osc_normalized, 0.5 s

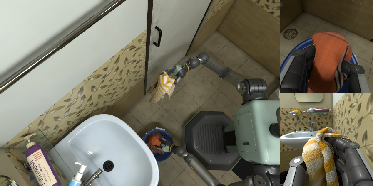R 544 -302 902, 78 60 16, 60 -80 4, 3, tips 0 -9 142, 23 3 144, 0 12 147, -23 -4 142. L 556 51 358, 71 -25 -66, -34 -94 0, 3, tips 0 12 142, 23 -8 146, 0 -9 146, -23 -7 145. Camera 682 94 1898, 2 -30 -95, -100 -3 -1

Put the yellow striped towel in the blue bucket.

[0.001, -0.002, -0.001, 0.000, 0.000, 0.000, 1.00, 0.000, 0.000, 0.000, 0.000, 0.000, 0.000, 0.000, 0.000, 0.000, 0.000, 0.000, 0.000, -0.040, 0.012, -0.558, 0.087, 0.264, -0.018, 1.00, 0.000, 0.000, 0.000, 0.000, 0.000, 0.000, 0.000, 0.000, 0.000, 0.000, 0.000, 0.000]
